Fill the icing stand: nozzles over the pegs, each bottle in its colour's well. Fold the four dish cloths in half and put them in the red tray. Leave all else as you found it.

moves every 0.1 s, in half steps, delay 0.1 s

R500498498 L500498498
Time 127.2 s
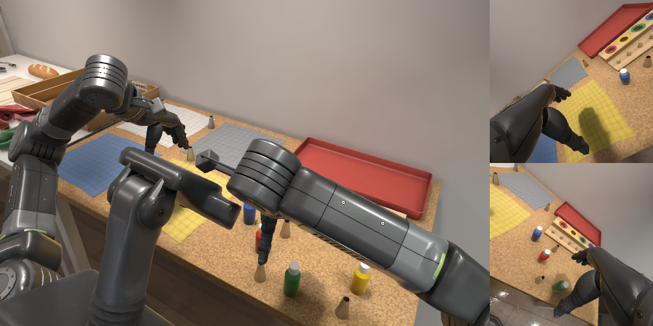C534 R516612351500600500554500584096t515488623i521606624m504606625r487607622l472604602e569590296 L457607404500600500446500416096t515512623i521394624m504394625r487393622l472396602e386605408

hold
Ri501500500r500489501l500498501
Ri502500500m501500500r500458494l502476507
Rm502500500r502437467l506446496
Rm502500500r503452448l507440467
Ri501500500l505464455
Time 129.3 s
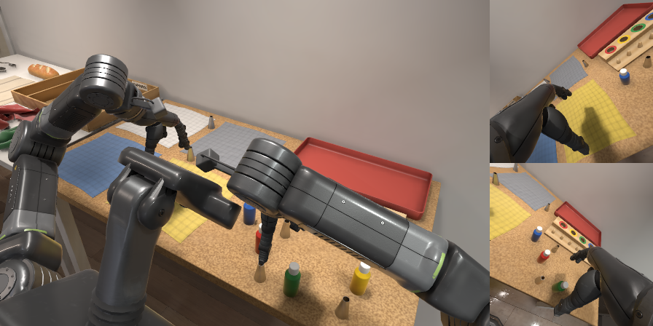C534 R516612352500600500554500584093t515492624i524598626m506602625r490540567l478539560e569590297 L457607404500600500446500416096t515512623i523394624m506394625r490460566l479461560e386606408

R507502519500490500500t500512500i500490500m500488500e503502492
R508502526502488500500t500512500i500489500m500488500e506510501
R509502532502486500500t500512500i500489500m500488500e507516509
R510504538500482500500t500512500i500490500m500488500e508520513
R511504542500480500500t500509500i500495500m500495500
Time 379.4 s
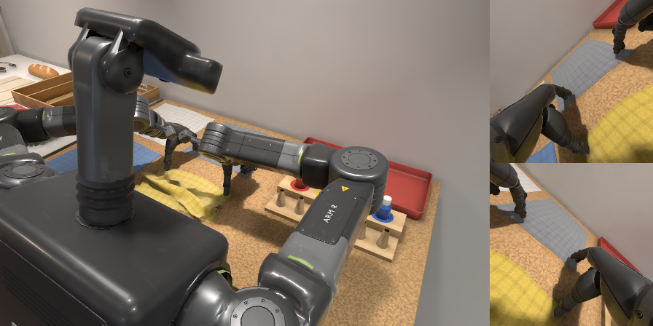C534 R496645435505599509544490589096t514487622i524606624m506606625r490540566l479539560e548592364 L455645460506599509438511422096t515513623i524394624m507394626r490460566l478461560e359604420

R513504516 L513506518
R517502521t500504502 L514504523t499495502
R516500523t500506502e498498502 L516502525t499491503
R517500521t500508503e498496502 L516500523t499489504
R515500521t500510503 L517500521t499487504
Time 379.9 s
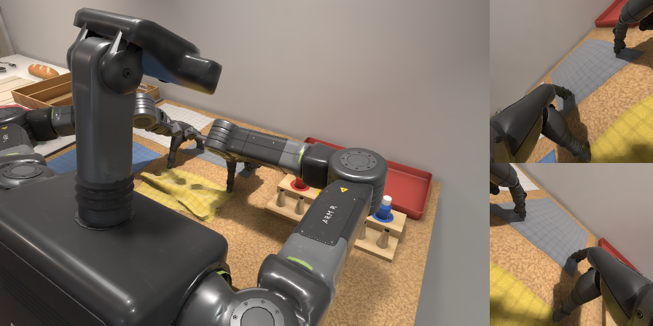C534 R499646440504600508545491589096t515483620i524606624m506606625r490540566l479539560e548593364 L458646465506600507438509422096t516520620i524394624m507394626r490460566l478461560e363605423

R517500521t500510503 L517500521t499486504
R517500521 L516500523t499486504
R515500521t500504502 L516500523t500486504
R515500521t499500500 L516500523
R515502521t499498499 L516502523t500487504
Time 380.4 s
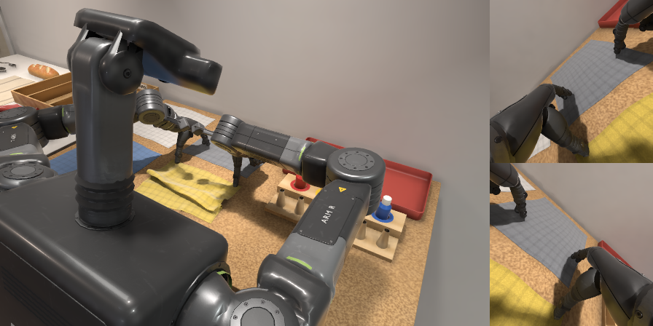C534 R502645445504600508544490589096t515485621i524606624m506606625r490540566l479539560e547593365 L461645471506600507438509422096t514514622i524394624m507394626r490460566l478461560e367606426

R517500519t499498499 L516502523t501488503
R517500519 L515502521
R515498519 L515502521
R512498516t499503502 L513502518t500490503
R507498509t500504503 L508502512t500491502
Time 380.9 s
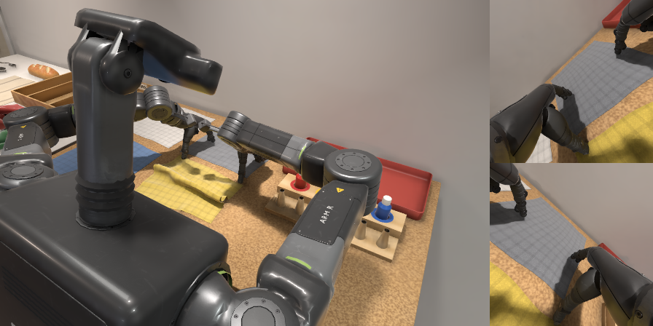C534 R506646451505600509545490589096t514481619i524606624m506606625r490540566l479539560e546594365 L465645476506600507438509422096t515512623i524394624m507394626r490460566l478461560e372607428

Rt500502502 Lt500491502
Rt501505502 Lt500491502
Rt501507502 Lt500493502
Rt502507502 Lt500494501
Rt501505502 Lt500494501
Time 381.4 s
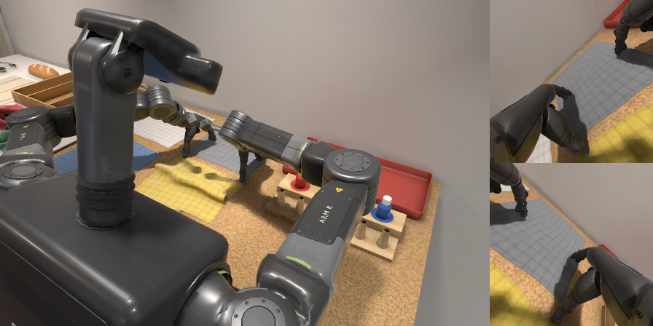C534 R506646452505599509545490589096t514485621i524606624m506606625r490540566l479539560e546594365 L466645477506600508438510422096t515513623i524394624m507394626r490460566l478461560e373607429

Rt501503501 Lt500494501
Rt501501500
Rt501499499 Lt499496500
Rt500496499
Rt500495499
R500496498 L502500500t500495501
